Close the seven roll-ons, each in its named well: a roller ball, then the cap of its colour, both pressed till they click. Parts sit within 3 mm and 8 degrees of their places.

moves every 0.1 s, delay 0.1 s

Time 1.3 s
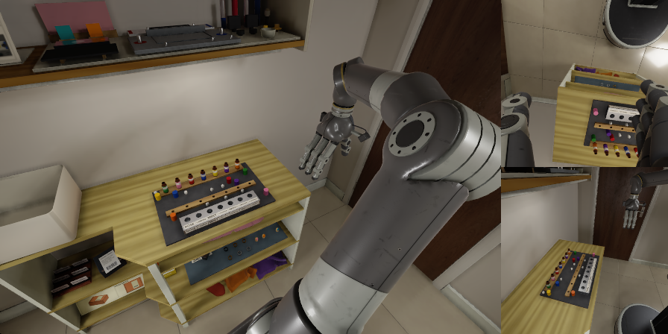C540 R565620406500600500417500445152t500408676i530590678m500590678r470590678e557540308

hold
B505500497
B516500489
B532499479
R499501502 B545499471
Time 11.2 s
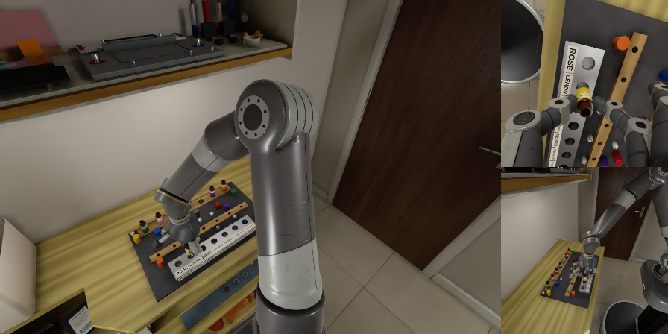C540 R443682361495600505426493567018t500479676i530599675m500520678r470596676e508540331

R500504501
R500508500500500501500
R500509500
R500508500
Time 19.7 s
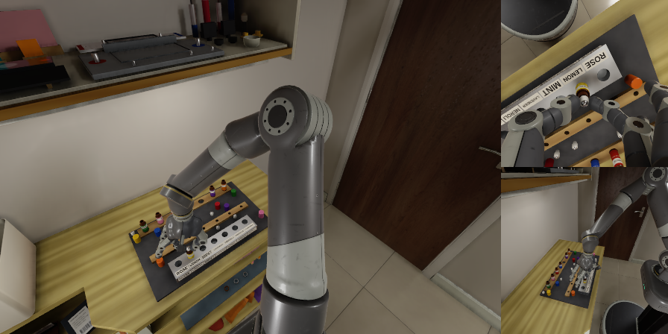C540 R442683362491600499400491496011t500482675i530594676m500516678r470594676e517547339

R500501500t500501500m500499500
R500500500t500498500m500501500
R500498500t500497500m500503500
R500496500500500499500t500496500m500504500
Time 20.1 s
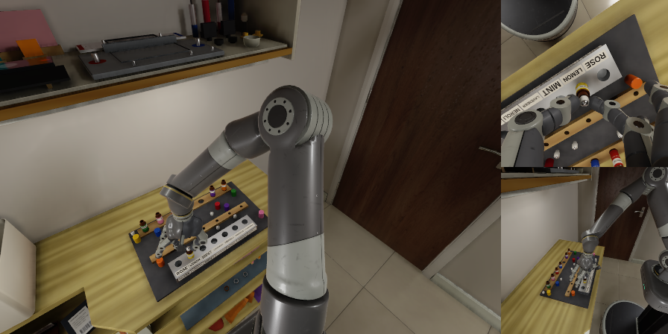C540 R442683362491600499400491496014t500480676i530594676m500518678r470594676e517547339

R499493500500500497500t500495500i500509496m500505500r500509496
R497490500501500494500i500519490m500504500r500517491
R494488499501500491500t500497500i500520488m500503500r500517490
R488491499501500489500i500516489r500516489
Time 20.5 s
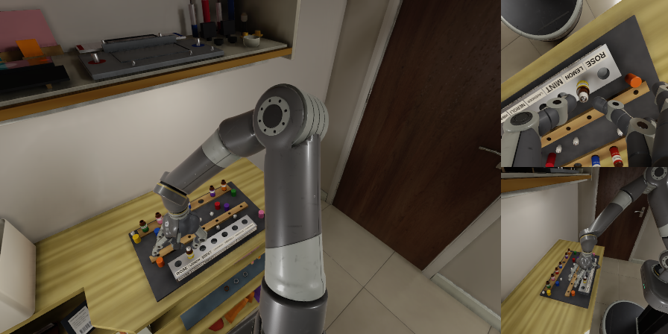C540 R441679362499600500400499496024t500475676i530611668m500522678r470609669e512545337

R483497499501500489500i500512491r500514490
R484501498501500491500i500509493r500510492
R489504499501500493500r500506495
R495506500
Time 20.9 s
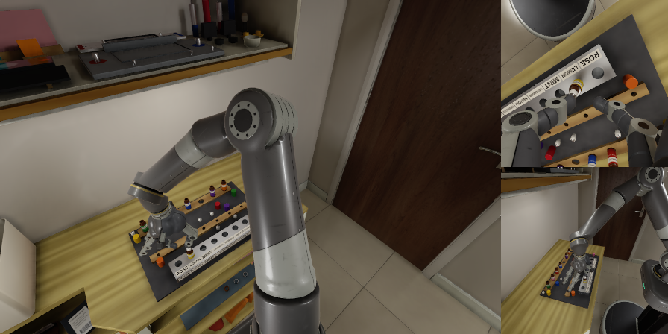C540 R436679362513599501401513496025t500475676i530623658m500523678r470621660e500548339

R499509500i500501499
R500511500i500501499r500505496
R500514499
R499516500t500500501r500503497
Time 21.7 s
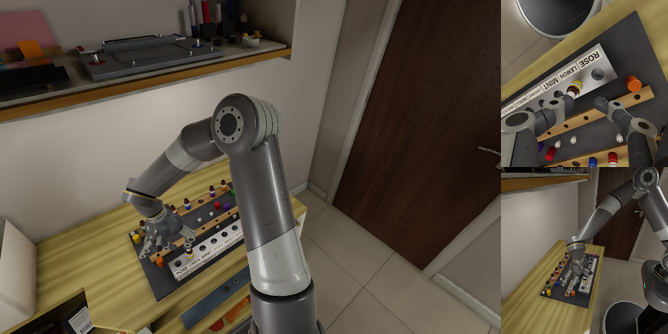C540 R434681362517599502402517496028t500473674i530625657m500523678r470625657e496550341

Rt500503503
R500516500t500498503m500505500
R501511500
R501503500t500497503
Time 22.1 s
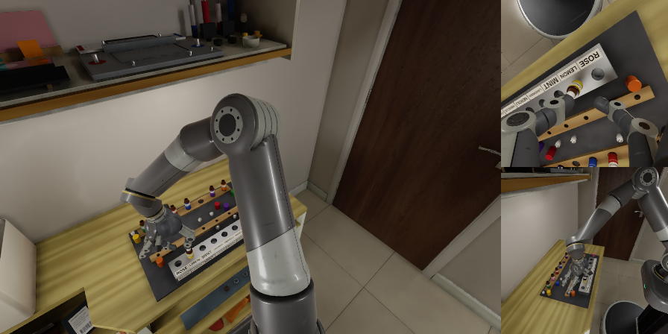C540 R435681362517598502402517496031t500472675i530625657m500527678r470625657e496550341

R501492500e514495498
R500482501t500497502
R493482504499500503500t500499500
R483490507499501503500t500500498
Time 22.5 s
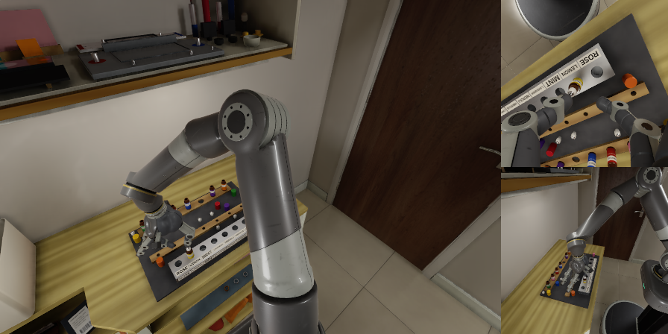C540 R433675362514599501401514496035t500469678i530625657m500528678r470625657e500548339

R467502513499501504500
R454510518500501506500
R447515521500501507500
R444517522500502507500
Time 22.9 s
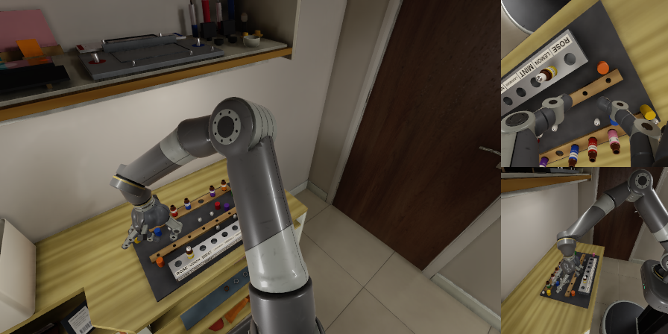C540 R416678369507600500400507497035t500470676i530625657m500528678r470625657e491557346

R443518522500502507500e471536520
R444519522501501508500e471537517
R449519520501501507500e473534512
R457516517501501506500e476530508
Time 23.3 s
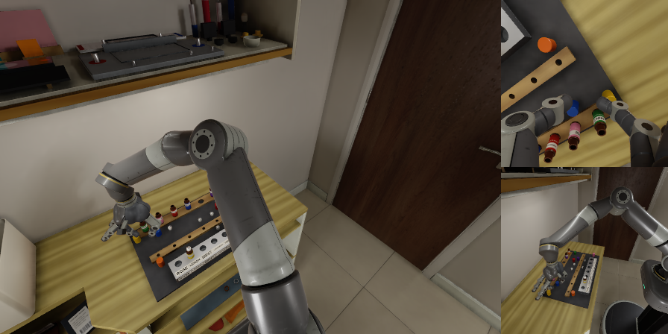C540 R392686379497600499400497500035t500470676i530625657m500528678r470625657e478573353

R472512511501501505500
R486508506
R495503502
hold
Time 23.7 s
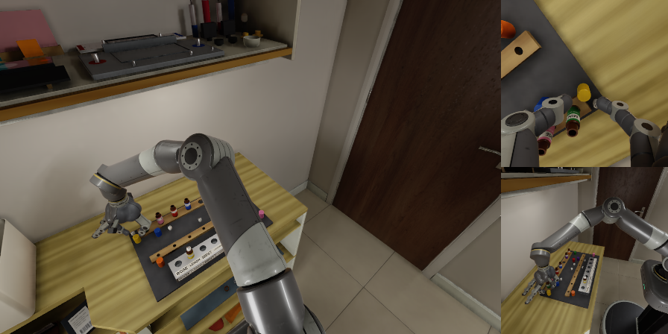C540 R383690382494600499400494501035t500470676i530625657m500528678r470625657e473579355

hold
hold
R501505500
R501511500
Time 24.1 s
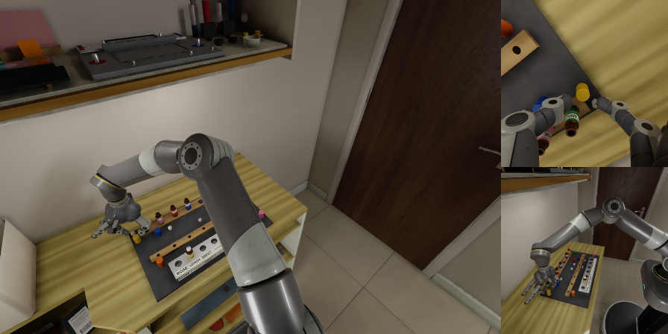C540 R384692382493600500400493501035t500470676i530625657m500528678r470625657e473579355

R500515500
R500516500
R500512500
R500508500
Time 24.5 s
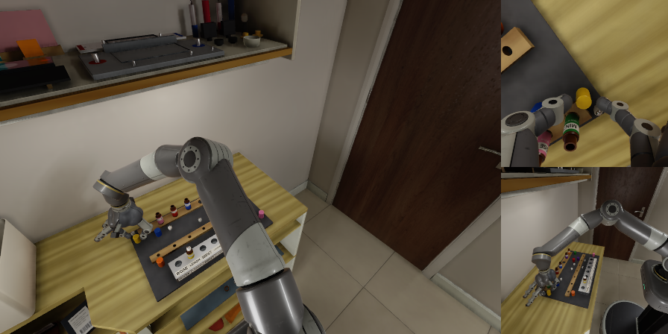C540 R384697382493600500400493501035t500470676i530625657m500528678r470625657e472582356

R500504500
hold
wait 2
Rt500505500m500495500
hold
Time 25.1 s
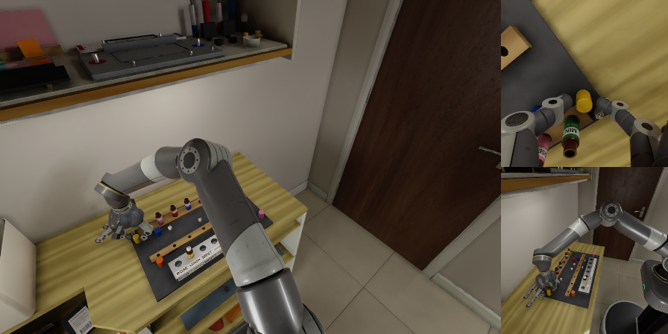C540 R383698382493600500400493501035t500470676i530625657m500528678r470625657e472583356

Rt500505500m500495500
Rt500505500m500495500
Rt500505500m500495500
Rt500505500m500495500
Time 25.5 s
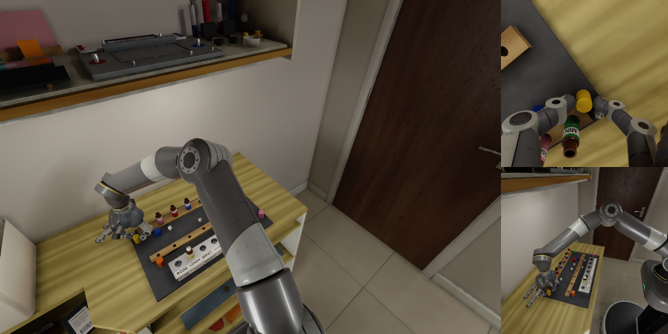C540 R383698382493600500400493501022t500476676i530625657m500521678r470625657e472583356

Rt500501499m500497499r500499501
Rt500504498i500496503m500492497r500496504
Rt500508497i500493506m500486495r500493506
Rt500509497i500492506m500486495r500493506
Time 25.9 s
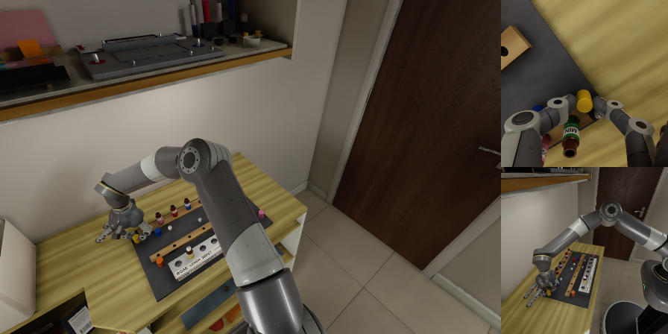C540 R383698382493600500400493501020t500477676i530622659m500520678r470623659e472583356

R500496500t500510497i500492506m500486495r500492506
R500490500i500492506r500492506
R505480499500502500500i500492505r500492506
R514468496500505500500i500492505r500492505
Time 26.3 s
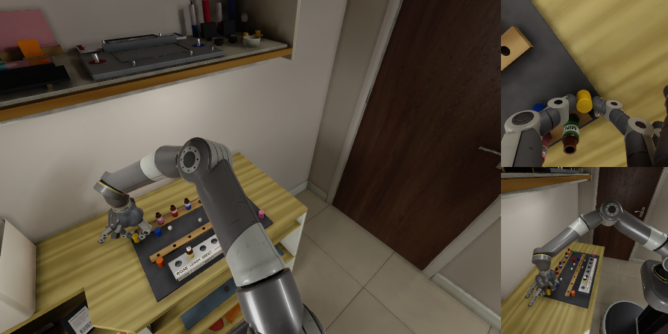C540 R384695382493600500400493501018t500478676i530612667m500519678r470613666e473580355

R527459491500511500500i500492505r500492505e528462491
R542456485500519500500i500492505r500493504e539453485
R553460482499524500500i500492505r500493504
R558469480499526499500i500492504
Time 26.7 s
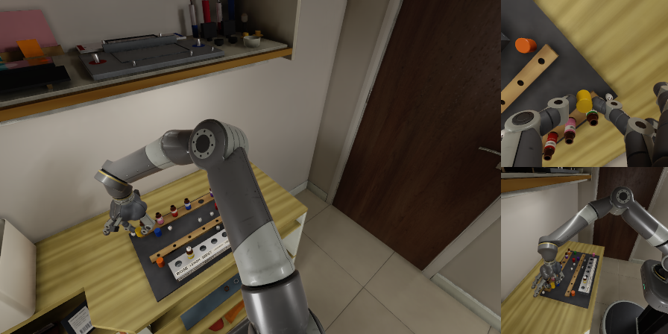C540 R398678377492600502403492522018t500478676i530602673m500519678r470604672e489560348

R560481479499526499500r500495502
R559492479499526499500
R559500480499526499500i500498501r500497501
R557505481499525499500r500496501e525475470
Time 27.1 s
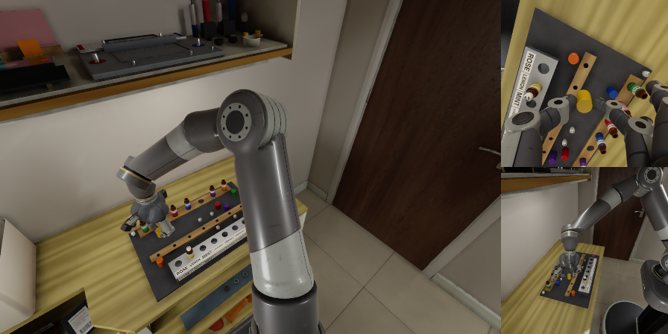C540 R423670368494600505419492558018t500478676i530596676m500519678r470598675e503542333

R548506484499521500500
R533505489499515500500
R517504494499508499500
R506502497499503499500
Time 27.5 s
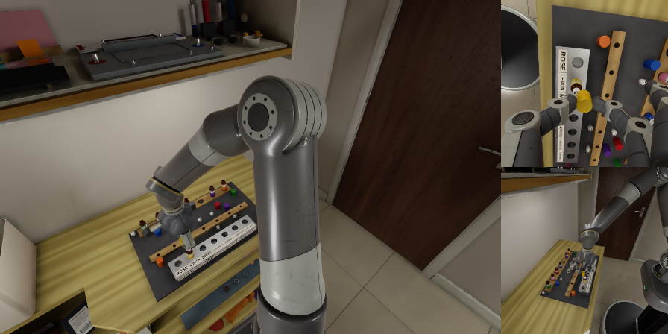C540 R441673362495600506439492579018t500478676i530595676m500519678r470594676e509537324

hold
R500500500
hold
R500503501
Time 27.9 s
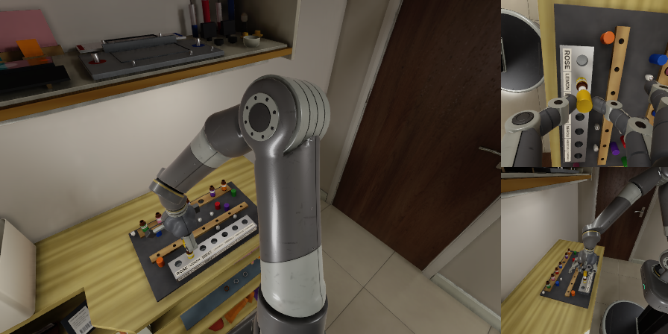C540 R442673362495600505439493579018t500478676i530595676m500519678r470594676e509537324

R500507500500500499500
R500511500
R499514500
R500513500
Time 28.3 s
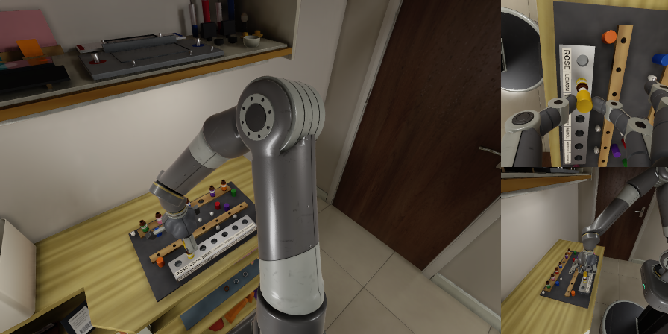C540 R442677362496600505439494579018t500478676i530595676m500519678r470594676e507539327

R501510500
R500509499
R500508499
R500505500
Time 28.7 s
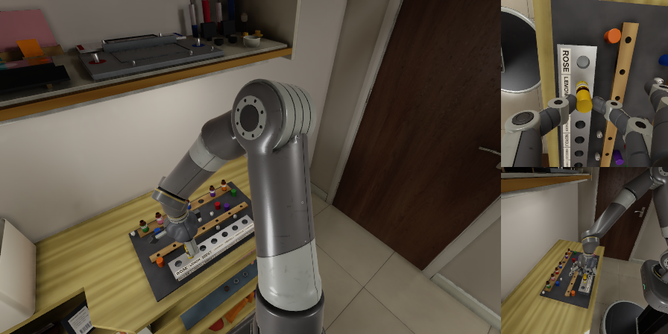C540 R442682362496600505439494579018t500478676i530595676m500519678r470594676e506540330

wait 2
R500500500
hold
Rt500505499m500493498
R500501500t500501500m500499500
Rt500499500m500501500
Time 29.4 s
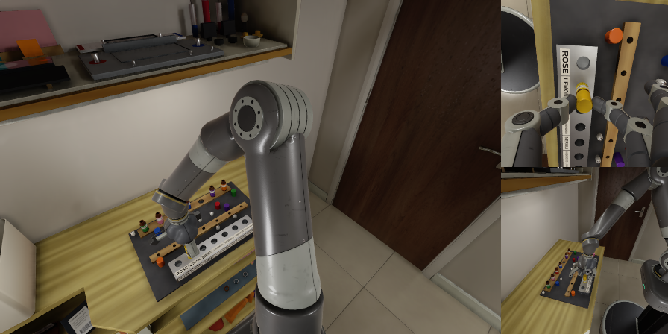C540 R442683362496600505439494579020t500477676i530595676m500520678r470594676e505541330

R500499500t500497500m500502500
R500496500t500496500m500503500
R500493500499500499500t500493500i500509496m500507500r500509496
R499490502497500498500t500495500i500517491m500506500r500519490
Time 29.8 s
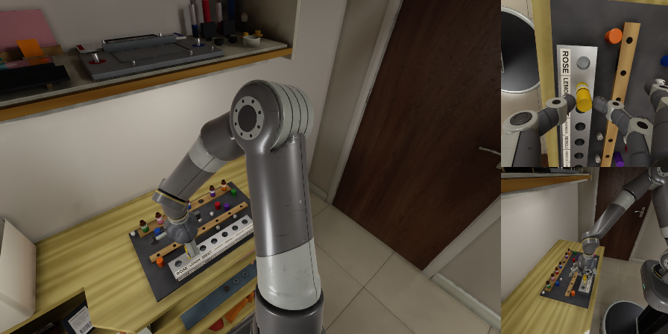C540 R442681362497600505439494579028t500473676i530597676m500524678r470596675e506540330

R498488504494500496500i500521487r500518490
R494490508492500494500i500518487r500516490
R489494515492500494500r500512491
R487499516493500495500i500508493r500510492e490520525
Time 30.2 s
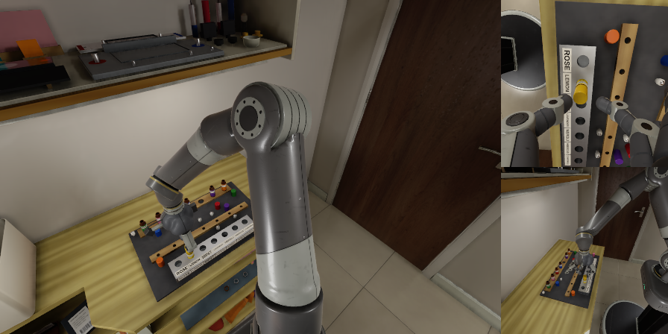C540 R440677365504600494439507579035t500470676i530620661m500528678r470618663e505544335

R490503512495500495500e491518521
R495505507497500497500e492513514
R498507503i500502499
R500509500500500500500r500501499
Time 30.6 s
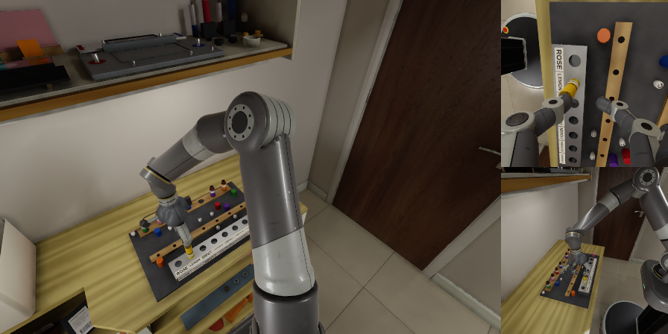C540 R437679369508599489440514579035t500469676i530624657m500528678r470624658e502550342

R500513499
R500516500t500501500
R500518500
R500518500
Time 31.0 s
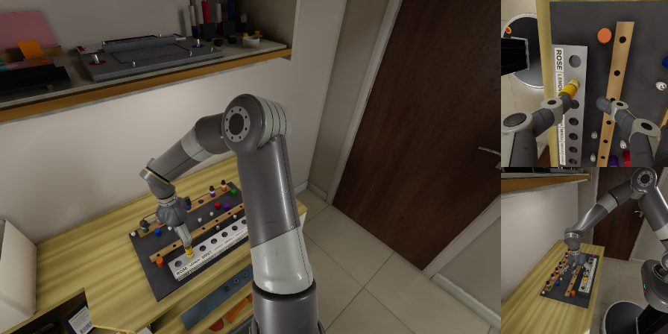C540 R436680369510599487440517578036t500469674i530625657m500528678r470624657e500552344

hold
R501517500t500502502
hold
Rt500503503
R501513500
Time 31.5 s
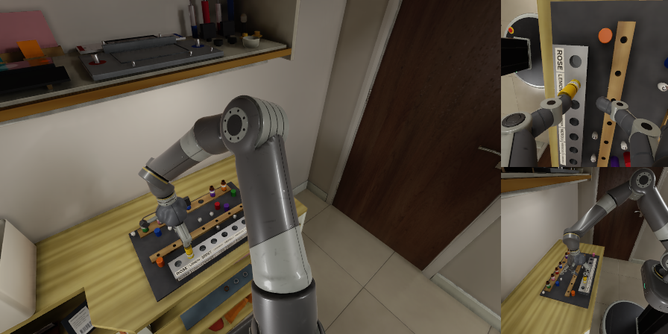C540 R436680369511598486440518578036t500469674i530625657m500528678r470624657e499552345

R501507500t500503503
R501499500
R501488500
R497484503
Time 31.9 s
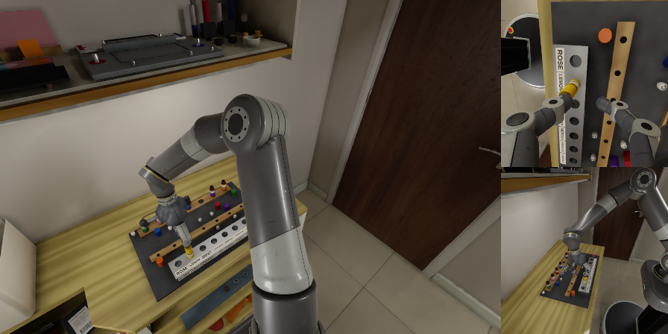C540 R437678369510599487440517578034t500471677i530625657m500528678r470624657e501550341

R491488509503500502500t500500499
R479496520504500503500t500499499
R466499532505500504500e487515514
R458500540506500505500t500499499
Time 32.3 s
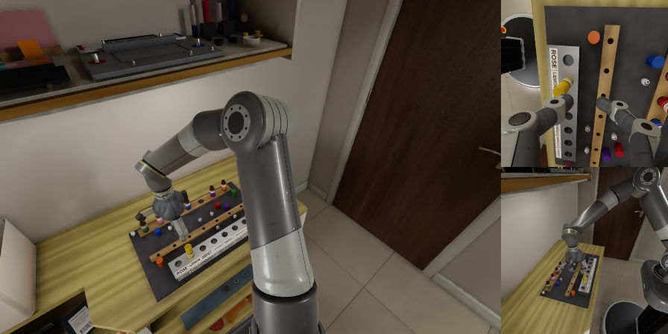C540 R430674375506599492440510579034t500471677i530625657m500528678r470624657e498552343

R455501543506500505500
R454505543506500505500
R455512542507500505500
R463517535506500504500
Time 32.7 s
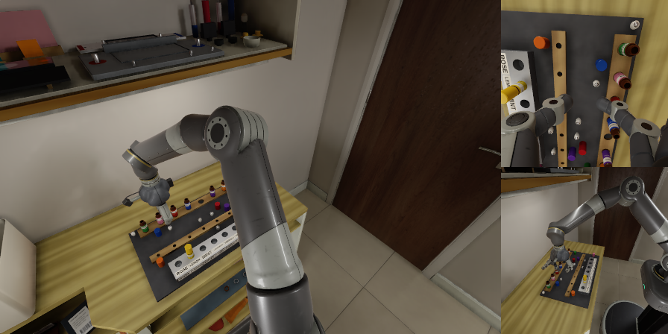C540 R408676396499600501439499579034t500470676i530625657m500528678r470624657e486564351

R475517524505500503500e485524511
R486512514503500503500e494515507
Re499505503
R499501501
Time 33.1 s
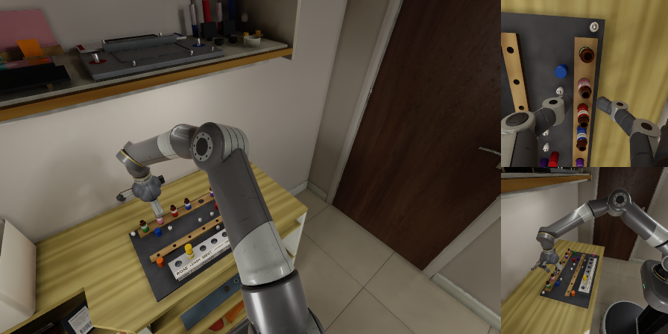C540 R401681403496600505439494579034t500470676i530625657m500528678r470624657e481572354

hold
hold
R501508500
R501516499
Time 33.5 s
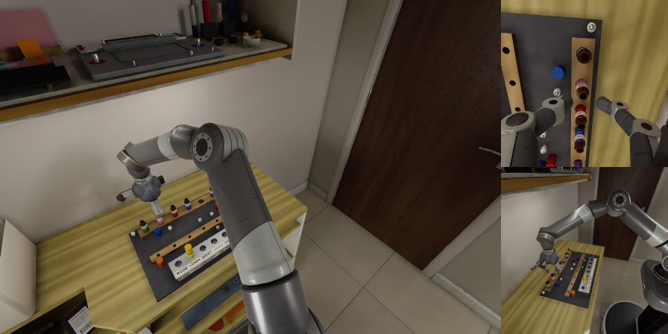C540 R401682403496600505439493579034t500470676i530625657m500528678r470624657e481572354

R500522499
R499522500
R500517500
R501512500
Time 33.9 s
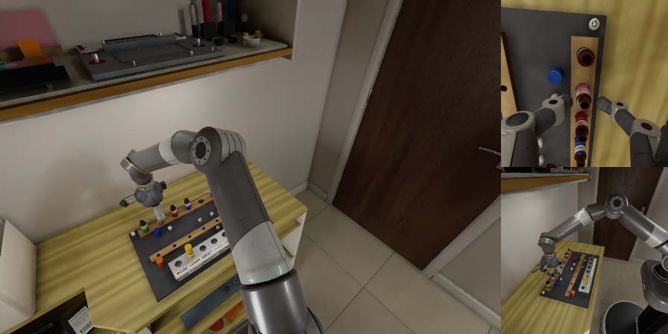C540 R401691403496600505439494579034t500470676i530625657m500528678r470624657e480576356

hold
hold
R500500500
hold
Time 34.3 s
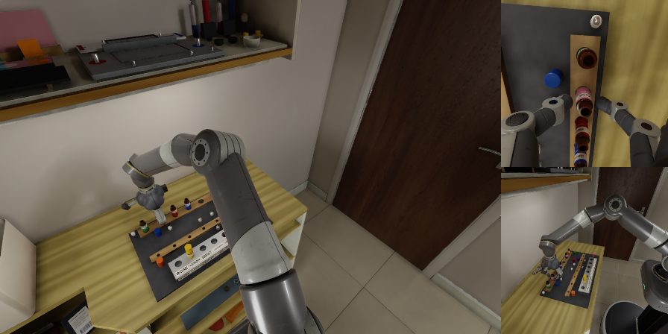C540 R401693403496600505439493579034t500470676i530625657m500528678r470624657e479577356

Rt500504500m500495500
Rt500505500m500494500
Rt500505500m500494500
Rt500505500m500494500
Rt500505500m500494500
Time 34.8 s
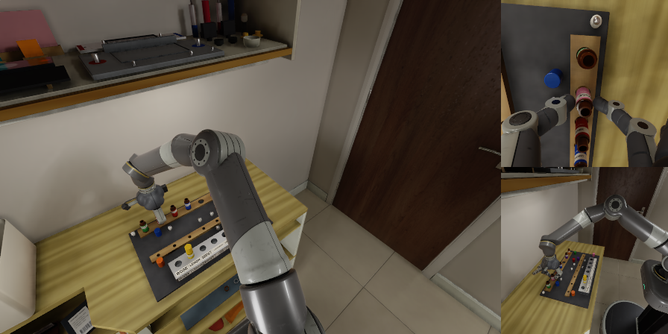C540 R401693403496600505439493579023t500476676i530625657m500521678r470624657e479577356

Rt500505500m500494500
Rt500502499i500499501m500495498r500499501
Rt500505498i500496504m500490496r500495505
Rt500509496i500493506m500485493r500493506
Ri500491507r500493506
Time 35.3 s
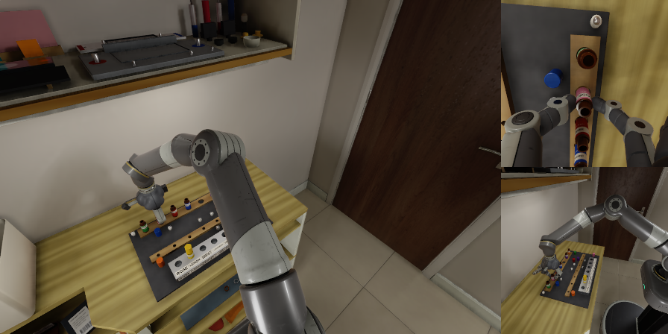C540 R401693403496600505439493579019t500477676i530623659m500519678r470622659e479577356

R500499500t500510496i500491507m500485494r500492506
R500493500t500510497i500494504r500492506
R500486500i500497502r500492506
R500476499r500492505
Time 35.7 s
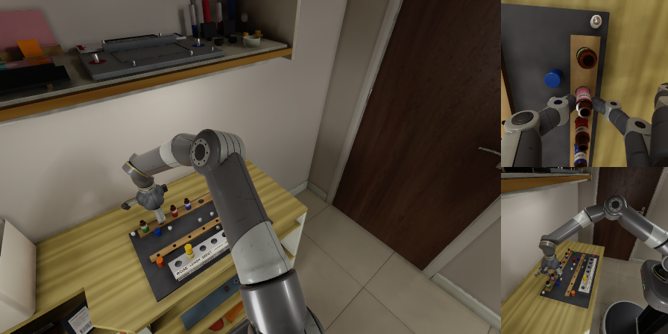C540 R401691403496600505439493579018t500477676i530607671m500519678r470612667e480575356

R501469498r500493504
R505475492
R510485484i500502498r500494503e513483493
R519493471r500494503e519477490
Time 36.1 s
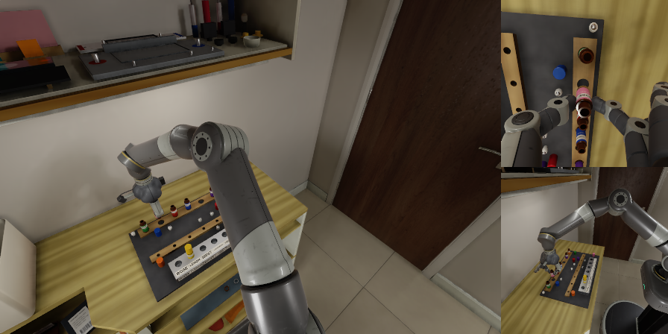C540 R403681401495600505439493579018t500477676i530605672m500519678r470604672e484568352

R527498459r500494503e523470485
R531499451r500495502e523467481
R533500449r500496502e522468478
R533500449e520470475
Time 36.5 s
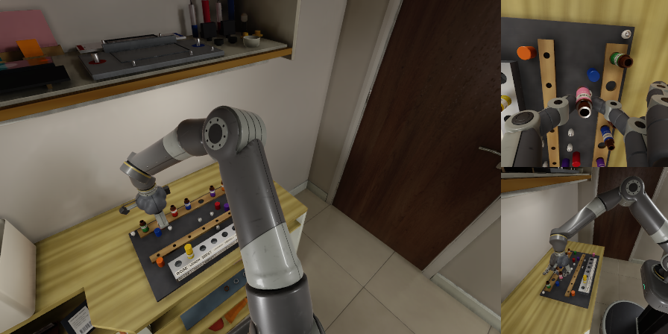C540 R414680382495600506439492579018t500477676i530602674m500519678r470597675e494554344

R533500449e518473474
R531500452
R528501457
R520505470
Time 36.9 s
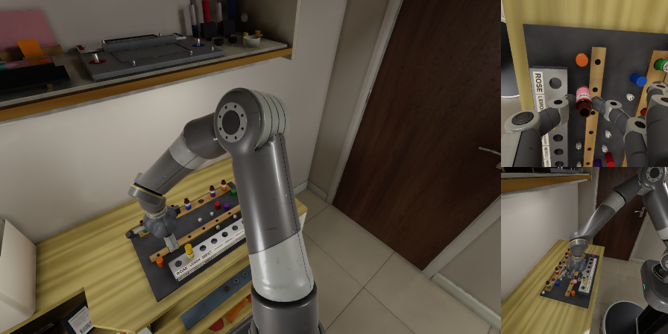C540 R428680361495600506440492579018t500477676i530602674m500519678r470596676e500542332

R511508483
R504506494
hold
hold
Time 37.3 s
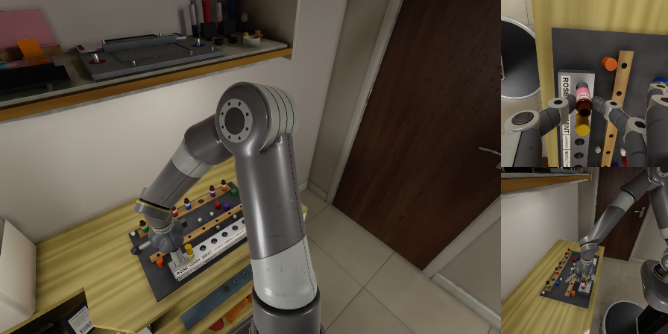C540 R433682354495600505439493579018t500477676i530601674m500519678r470595676e500541330

hold
R499504500498500499500
R499509500
R499510501499500499500
